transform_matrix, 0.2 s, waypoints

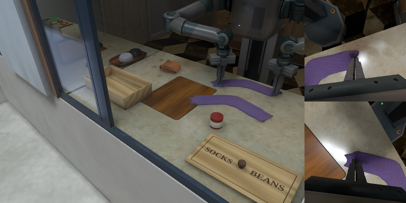R 490 22 14, 0 0 -100, -69 73 0, 4. L 420 304 14, 0 0 -100, 21 98 0, 4. Base. Camera 1621 583 726, -59 -58 -56, -67 74 -6
right matrix: -0.725 -0.688 0.002 0.490 -0.688 0.725 -0.002 0.022 -0.001 -0.003 -1.000 0.014; gripper: 0.004
left matrix: -0.977 0.214 0.002 0.420 0.214 0.977 -0.004 0.304 -0.003 -0.003 -1.000 0.014; gripper: 0.004
base: 0.000 0.000 0.000

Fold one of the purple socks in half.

right matrix: -0.725 -0.689 -0.001 0.492 -0.689 0.725 -0.001 0.022 0.001 0.000 -1.000 0.020; gripper: 0.006
left matrix: -0.977 0.214 -0.002 0.422 0.214 0.977 -0.005 0.304 0.001 -0.005 -1.000 0.021; gripper: 0.006
